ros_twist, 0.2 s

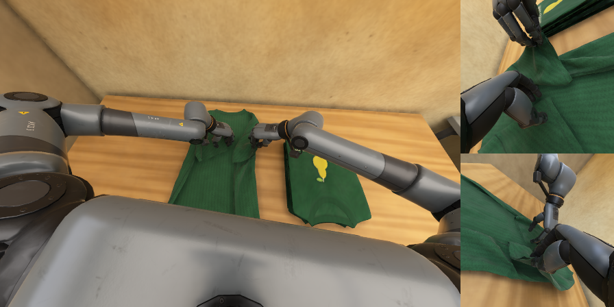R 450 -40 103, 3 17 -98, 22 96 18, 0, tips 15 39 124, 24 50 125, 6 50 125, -13 48 121. L 468 103 48, -7 11 -99, -51 85 13, 35, tips 17 -21 124, 26 -73 125, 6 -73 125, -15 -73 121. Base. Head 9 62. Camera 114 10 643, 46 7 -88, 16 -99 0

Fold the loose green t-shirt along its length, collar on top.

right_twist: {linear: {x: 0.000, y: 0.000, z: 0.000}, angular: {x: 0.00, y: 0.00, z: 0.00}}
right_gripper: {position: 0.000}
right_thumb: {thumb_x: 0.000, thumb_y: 0.000, thumb_z: 0.000}
right_index: {index_x: 0.000, index_y: 0.000, index_z: 0.000}
right_middle: {middle_x: 0.000, middle_y: 0.000, middle_z: 0.000}
right_ring: {ring_x: 0.000, ring_y: 0.000, ring_z: 0.000}
left_twist: {linear: {x: 0.010, y: -0.018, z: -0.035}, angular: {x: -0.03, y: 0.01, z: -0.23}}
left_gripper: {position: 0.036}
left_thumb: {thumb_x: 0.000, thumb_y: 0.000, thumb_z: 0.000}
left_index: {index_x: 0.000, index_y: 0.000, index_z: 0.000}
left_middle: {middle_x: 0.000, middle_y: 0.000, middle_z: 0.000}
left_ring: {ring_x: 0.000, ring_y: 0.000, ring_z: 0.000}
cmd_vel: {linear: {x: 0.000, y: 0.000}, angular: {z: 0.00}}
head: {pan: 0.00, tilt: 0.00}
